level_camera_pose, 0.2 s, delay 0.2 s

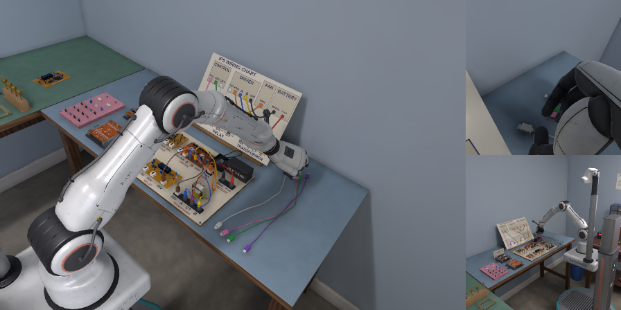R 306 859 932, 10 89 44, 98 0 -22, 8, tips 24 46 154, 25 88 157, 9 62 105, -14 57 94, -30 55 84. Base. Camera 1719, 7 66 74, 99 -11 0
R577715483510589544598500478008t500500500i500500500m500500500r500500500l500500500 B500500500

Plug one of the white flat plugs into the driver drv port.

R577717485510589544598500478008t501500500m500499500
